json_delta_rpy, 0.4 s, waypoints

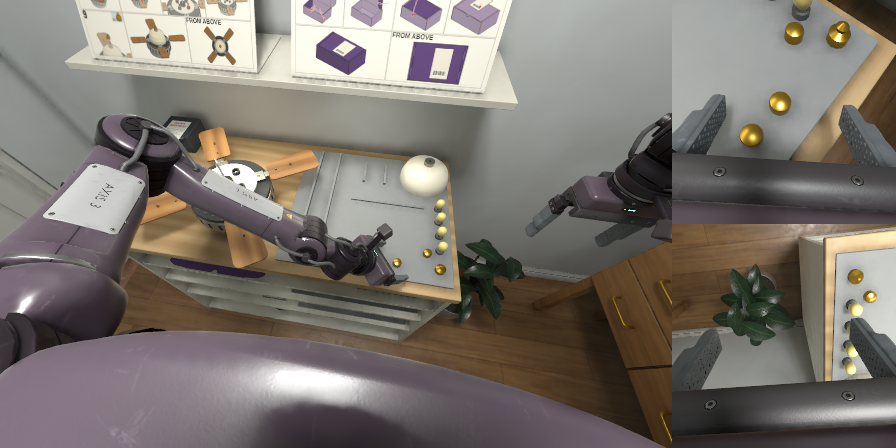R 434 -359 1092, 0 0 -100, 0 100 0, 110. L 429 -79 884, 41 -59 -69, -82 -58 0, 97. Base. Head 10 57. Camera 125 11 1496, 53 10 -84, 18 -98 0

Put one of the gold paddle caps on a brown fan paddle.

{"right": {"position": {"x": 0.1, "y": -0.1, "z": -0.1}, "rotation": {"roll": -0.1, "pitch": 0.0, "yaw": 0.0}}, "left": {"position": {"x": 0.4, "y": 2.5, "z": -0.9}, "grip": 0.52}}
